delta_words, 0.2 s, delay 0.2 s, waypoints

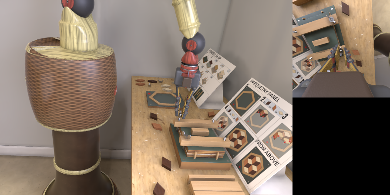R 183 414 755, 1 100 -1, -99 1 17, 13. Base. Camera 556, 4 43 90, 100 -10 0

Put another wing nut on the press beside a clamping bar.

R down 1 away 2 tipaway 0 close 13 B500499500
